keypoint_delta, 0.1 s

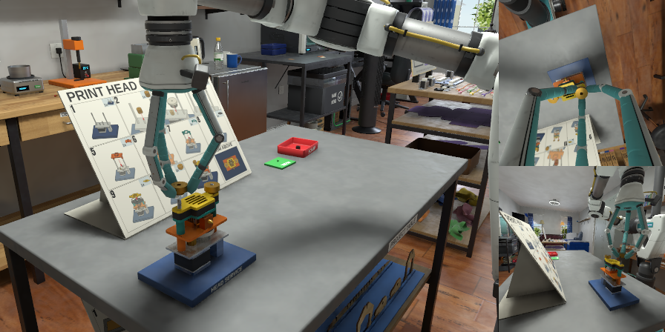R -103 250 592, 0 100 0, -100 0 -9, 19, tips 0 -17 199, 13 8 199, -13 8 199. Base. Camera 415, 0 34 94, 100 0 0

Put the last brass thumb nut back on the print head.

R499503501485499501514499502t500510497i488490495m512490495 B500500500
